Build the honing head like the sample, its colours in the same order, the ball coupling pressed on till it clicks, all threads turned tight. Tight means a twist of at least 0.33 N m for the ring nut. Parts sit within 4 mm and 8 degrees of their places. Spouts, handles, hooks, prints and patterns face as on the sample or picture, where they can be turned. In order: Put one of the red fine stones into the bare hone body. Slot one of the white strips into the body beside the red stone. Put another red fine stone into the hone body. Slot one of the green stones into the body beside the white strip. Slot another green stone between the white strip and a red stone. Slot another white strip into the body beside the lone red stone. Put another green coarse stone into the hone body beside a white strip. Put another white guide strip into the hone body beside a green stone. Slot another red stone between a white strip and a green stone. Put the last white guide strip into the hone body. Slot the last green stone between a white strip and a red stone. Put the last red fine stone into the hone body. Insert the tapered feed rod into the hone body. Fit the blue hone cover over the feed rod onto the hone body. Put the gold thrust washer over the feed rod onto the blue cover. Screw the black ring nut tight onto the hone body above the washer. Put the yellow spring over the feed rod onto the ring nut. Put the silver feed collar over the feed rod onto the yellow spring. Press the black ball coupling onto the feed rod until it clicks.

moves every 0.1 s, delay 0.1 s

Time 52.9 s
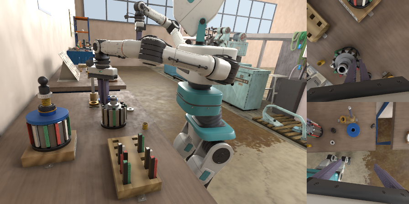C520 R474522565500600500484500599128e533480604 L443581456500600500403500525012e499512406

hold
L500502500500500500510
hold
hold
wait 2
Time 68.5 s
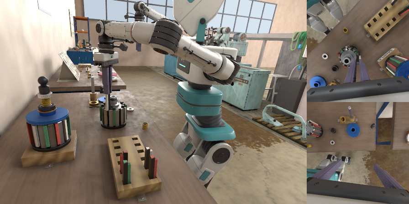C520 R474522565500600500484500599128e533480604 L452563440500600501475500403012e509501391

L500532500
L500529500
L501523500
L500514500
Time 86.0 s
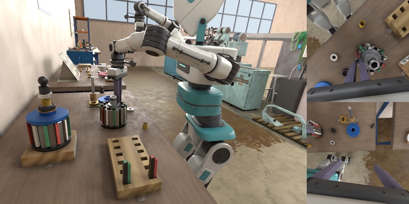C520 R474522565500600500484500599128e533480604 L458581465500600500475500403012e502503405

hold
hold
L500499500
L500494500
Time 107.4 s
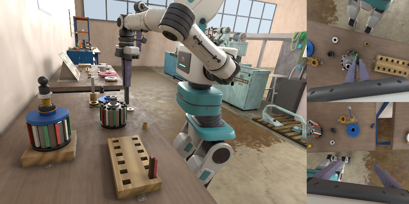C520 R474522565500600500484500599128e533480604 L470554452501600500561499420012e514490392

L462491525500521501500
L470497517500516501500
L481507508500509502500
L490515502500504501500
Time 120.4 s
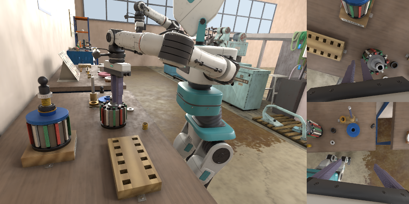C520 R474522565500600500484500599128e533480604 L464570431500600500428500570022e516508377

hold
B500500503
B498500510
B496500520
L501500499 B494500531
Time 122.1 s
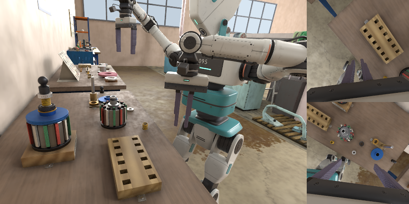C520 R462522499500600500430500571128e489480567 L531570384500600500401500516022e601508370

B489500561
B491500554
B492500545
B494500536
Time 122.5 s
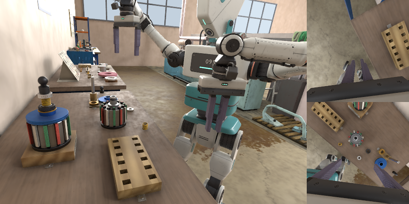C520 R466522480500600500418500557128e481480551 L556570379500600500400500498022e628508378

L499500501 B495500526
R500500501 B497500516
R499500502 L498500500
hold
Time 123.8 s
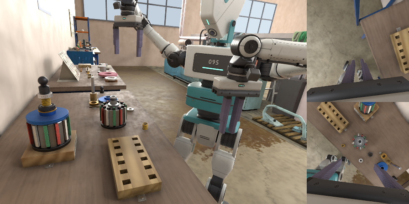C520 R468523474500600500416500554122e477481544 L564570379500600500400500491022e639508383

R471516523500515500460
R462521530500519500461e499517523
R456525535500523500500e507508525
R453526538501524501500e507509523
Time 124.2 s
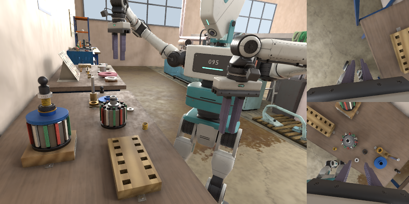C520 R454531486501600499432501573050e476488552 L564570379500600500400500491022e639508383

R453526539501525501500e506508518
R452526538501525501500e503509514
R452525539501525501500e499512510
R452526539500525501500e496514506
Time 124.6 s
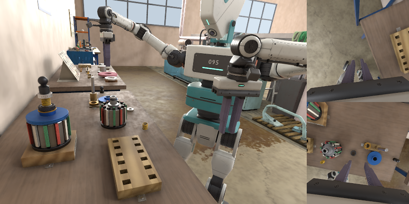C520 R433542503501600500464501593050e478492560 L564570379500600500400500491022e639508383

R452526538500524501500e494513502
R455525536501523501500
R459522533501521501500
R466517526501517501500
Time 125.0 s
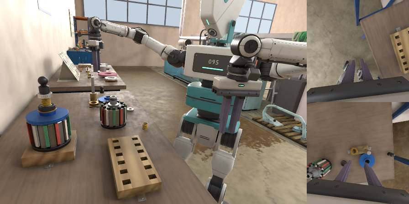C520 R414554520501600499499501600050e475499561 L564570379500600500400500491022e639508383

R475513520501513501500
R484507512501508502500
R491503506501504501500
hold
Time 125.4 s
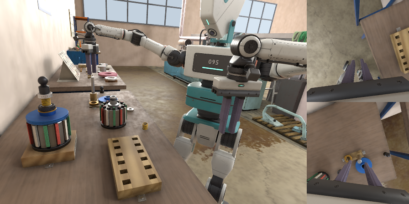C520 R404559528501600500517500599050e472502558 L564570379500600500400500491022e639508383

R499501501500501501500
R500500500
R500500500500500500500
hold
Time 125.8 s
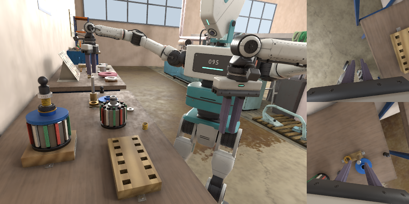C520 R404559528500600500517500598050e472502559 L564570379500600500400500491022e639508383

hold
R501504501
R501510503
R501519503
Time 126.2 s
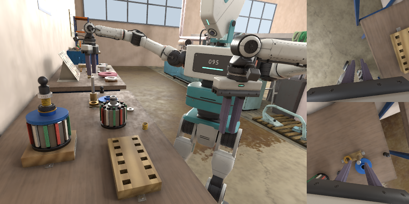C520 R404560528500600500517500598050e472502559 L564570379500600500400500491022e639508383

R501526502
R500526501
R500522500500500500460
R500514500500500500460
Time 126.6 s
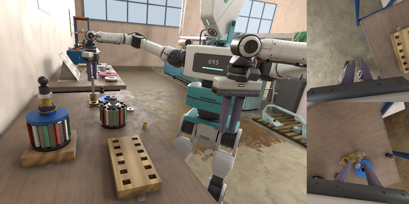C520 R404571529500600500517500598050e472506561 L564570379500600500400500491022e639508383

R500506500500500500460
hold
hold
R500500500
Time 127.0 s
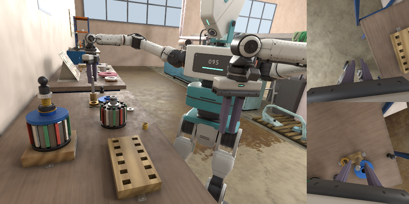C520 R404573529500600500517500598050e472507562 L564570379500600500400500491022e639508383

R500500500500500500460
R500500500500500500477
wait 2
R500494500
R500486500
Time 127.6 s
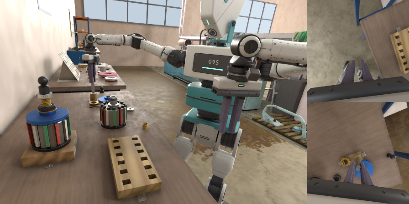C520 R404573529500600500517500598018e472507562 L564570379500600500400500491022e639508383

R500473500
R501463500
R500462500
R501468499
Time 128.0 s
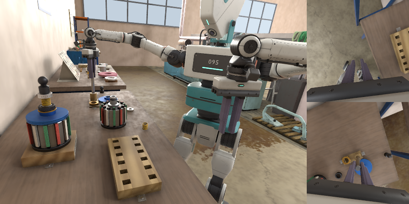C520 R404563529500600500517500598018e472504560 L564570379500600500400500491022e639508383

R504477494
R509483487
R516487476
R524488465
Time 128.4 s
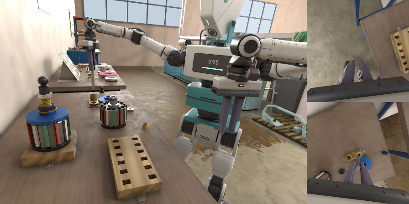C520 R406553526500600500517500598018e473499558 L564570379500600500400500491022e639508383

R530488457
R533486453
R535486451
R535486451
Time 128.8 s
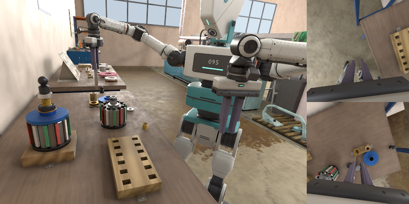C520 R418548508500600501517499598018e474494556 L564570379500600500400500491022e639508383

R535486451
R534486450
R534486450
R534486450
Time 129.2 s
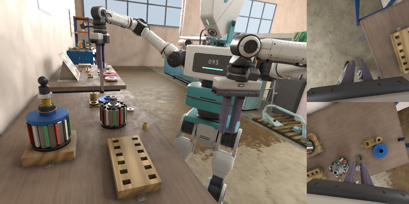C520 R433542486500600501517499598018e476484547 L564570379500600500400500491022e639508383

R534486451
R532486453
R528488459e504489471
R522491467e498499478
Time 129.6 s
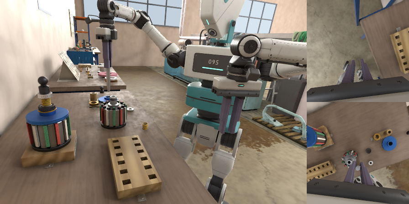C520 R447537465500600501517499598018e479475532 L564570379500600500400500491022e639508383

R514497478e496504486
R507501488e496504493
R503503495
R501504499
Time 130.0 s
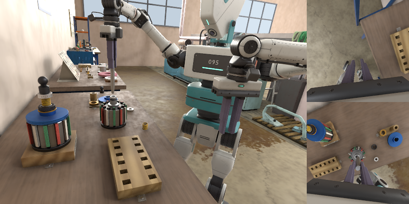C520 R454536454500600500517500598018e478475525 L564570379500600500400500491022e639508383

R500503500
hold
hold
hold
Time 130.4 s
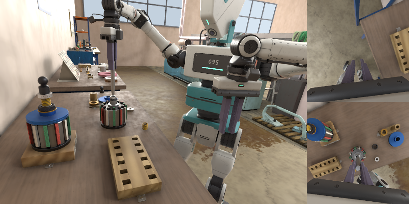C520 R454537453500600500517500598018e477476525 L564570379500600500400500491022e639508383

R501500499
R502503497
R502506498
R501510500
R500518500
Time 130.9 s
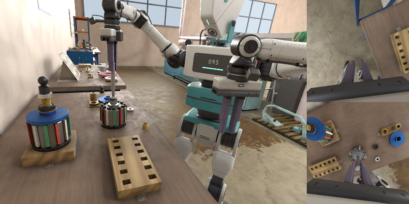C520 R455539453500600500517500599018e477476525 L564570379500600500400500491022e639508383

R500526500
R500532500
R500535500
R501532500
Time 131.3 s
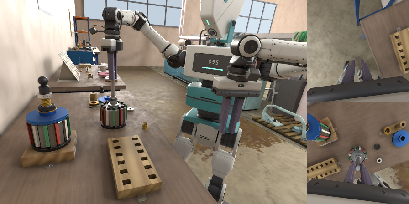C520 R455551453500600500517500598018e474479525 L564570379500600500400500491022e639508383

R501525501
R501516501
R500508500
R500503500
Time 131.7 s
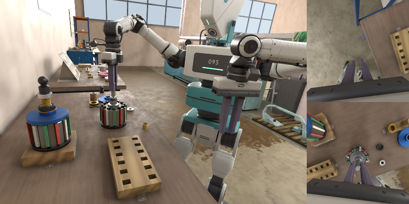C520 R455563453500600500517500598018e472482525 L564570379500600500400500491022e639508383

hold
hold
R500501500500500500515
hold
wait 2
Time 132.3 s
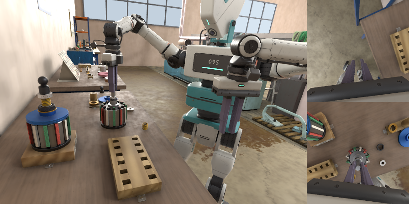C520 R455563453500600500517500598018e472483525 L564570379500600500400500491022e639508383

hold
hold
R500496501
R500490500
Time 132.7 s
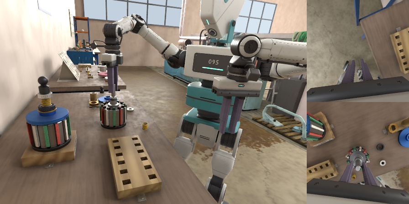C520 R455563453500600500517500598033e472483525 L564570379500600500400500491022e639508383

R500481500
R500470500
R499467504
R496471512
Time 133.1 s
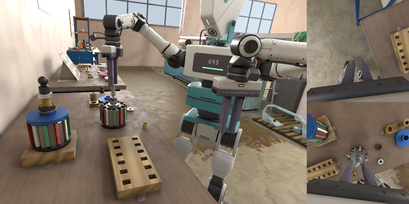C520 R455553453500600500517500598033e473480526 L564570379500600500400500491022e639508383

R491481524500502500540
R485492539500503500540
R482503549501503500540
R480514554501504500540
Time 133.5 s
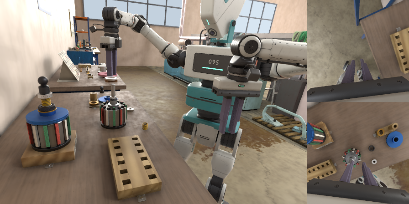C520 R450547466500600499520501598044e474481536 L564570379500600500400500491022e639508383

R481522551501504500521
R484526545501503500500
R485527540501503500500
R487527536e503529526
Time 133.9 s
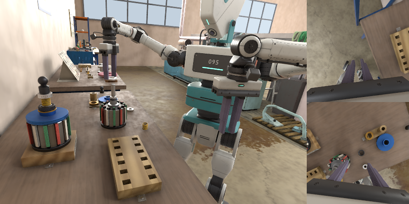C520 R443556488500600499525501597075e472497555 L564570379500600500400500491022e639508383

R489526533501502500500e512505522
R488525534e519486520
R486529539501503501500e521482518
R484534545501504501500e520487517
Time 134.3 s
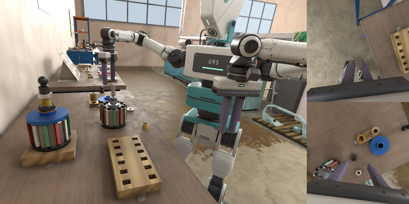C520 R438568503500600499528501596076e477502566 L564570379500600500400500491022e639508383

R483536548501503500500
R483535548501503500500
R484533545501503500500
R485530541501503500500
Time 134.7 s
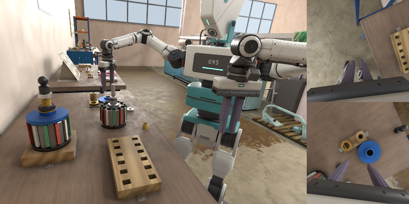C520 R431583524500600500533500594076e484499572 L564570379500600500400500491022e639508383

R488525533
R491518524500502501500
R495510515
R498505508
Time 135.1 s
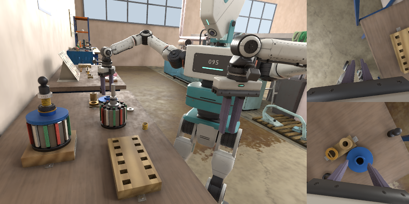C520 R426593537500600499536501593076e486500574 L564570379500600500400500491022e639508383

R499502503
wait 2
R500500500
R500501500
R500506500
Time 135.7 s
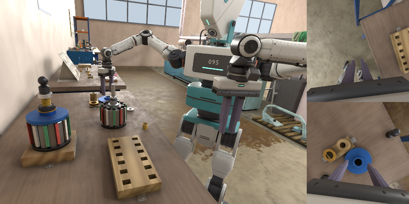C520 R426594538500600500536500593076e486500575 L564570379500600500400500491022e639508383

R501511500
R502516501
R502519501500500500460
R501514500500500500460
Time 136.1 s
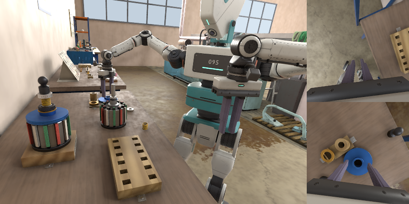C520 R426598538500600500536500593076e485501574 L564570379500600500400500491022e639508383

R500506500500500500460
R500501500500500500460
R500501500500500500490
R500501500500500500490
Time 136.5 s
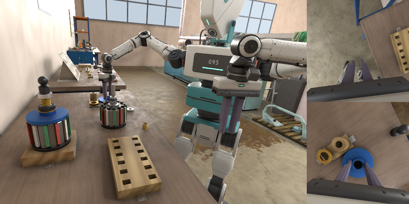C520 R426602538500600500536500593049e484502574 L564570379500600500400500491022e639508383

R500501500500500500490
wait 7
R500494500
R501487498
R503475492
R506465484
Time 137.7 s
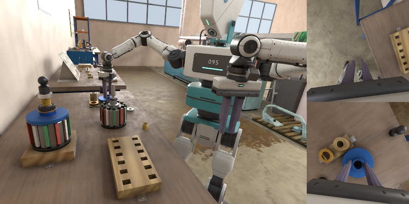C520 R427599538500600500536500593049e485501574 L564570379500600500400500491022e639508383

R509460472
R513460462
R516462456
R517464453
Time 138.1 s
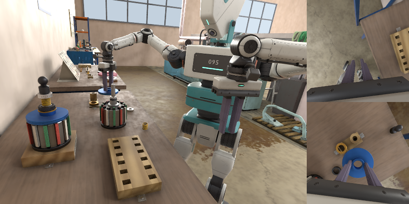C520 R431582524500600500536500593049e486497573 L564570379500600500400500491022e639508383

R517464452
R517465452
R516466454
R515467456
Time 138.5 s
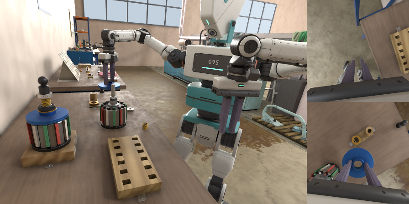C520 R438566503500600501536499593049e480498567 L564570379500600500400500491022e639508383

R514468457499500500500
R515468456e495472467
R516468452
R518471447
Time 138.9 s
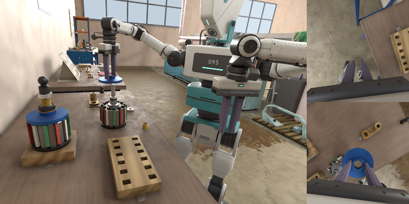C520 R445553484500600501537499593049e474494554 L564570379500600500400500491022e639508383

R519479445
R518487446
R516494453
R512501464
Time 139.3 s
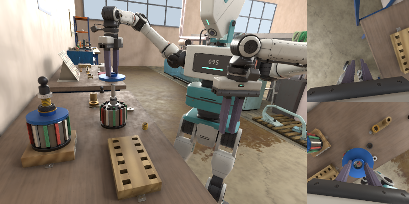C520 R452546461500600501537499593049e475479534 L564570379500600500400500491022e639508383

R507504477
R503505489e498502493
R500503497e496505500
hold
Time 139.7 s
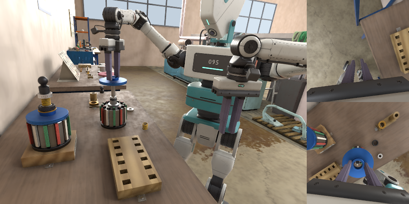C520 R455549453500600500536500593049e476477525 L564570379500600500400500491022e639508383

hold
hold
R500505500
R500514500
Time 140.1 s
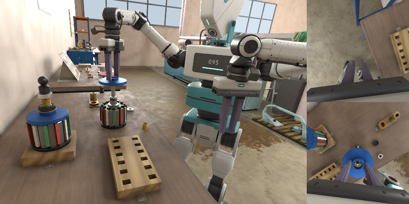C520 R455549453500600500536500593049e475478525 L564570379500600500400500491022e639508383

R500525500
R500531500
R501528500
R501521500
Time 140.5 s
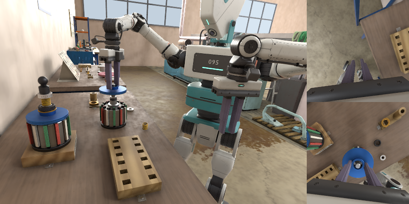C520 R455561453500600500536500593049e473481525 L564570379500600500400500491022e639508383

R500515500
R500512500
R500511500
R500512500
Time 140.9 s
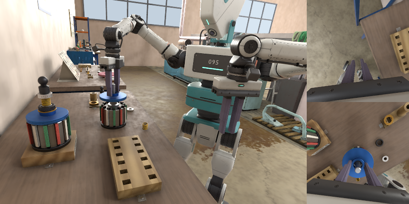C520 R455568453500600500536500593049e471483524 L564570379500600500400500491022e639508383

R500516500
R501519501
R500514500
R500508500
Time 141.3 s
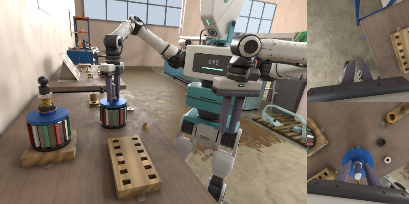C520 R455576453500600500536500593049e470485523 L564570379500600500400500491022e639508383

hold
hold
R500500500
hold
R500501500500500500515
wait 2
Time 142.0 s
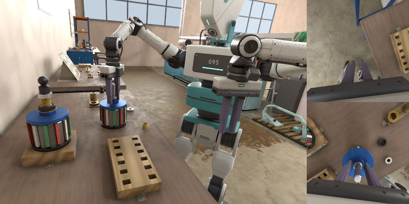C520 R455577453500600500536500593049e469486523 L564570379500600500400500491022e639508383

hold
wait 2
R500499500
R500493500
R500485500
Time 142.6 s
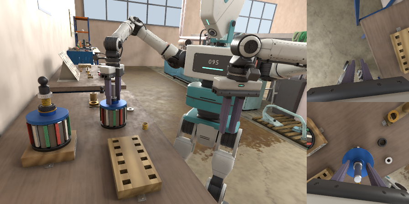C520 R455577453500600500536500593064e470486523 L564570379500600500400500491022e639508383

R500475500
R499468501500501500500
R496472505500507500500
R492483510501513500508
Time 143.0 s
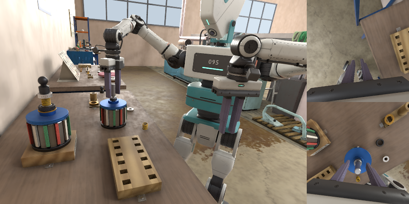C520 R455567453500600500537500593064e471483525 L564570379500600500400500491022e639508383

R485498518501523500500
R479510525500532500500
R473519532500541500500
R469524538500548500500
